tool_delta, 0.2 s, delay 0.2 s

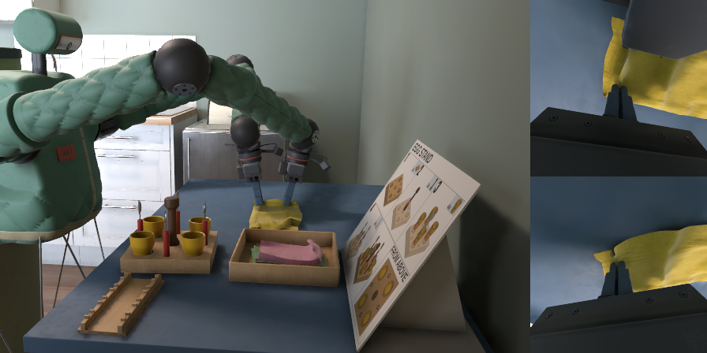R 71 396 1443, -21 98 0, 0 0 -100, 2. L -11 396 1444, 21 98 0, 0 0 -100, 3. Base. Camera 419, 0 22 98, 100 -2 0

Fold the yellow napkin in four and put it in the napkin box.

R493506475500500500503 L504505474500500500503 B500500500
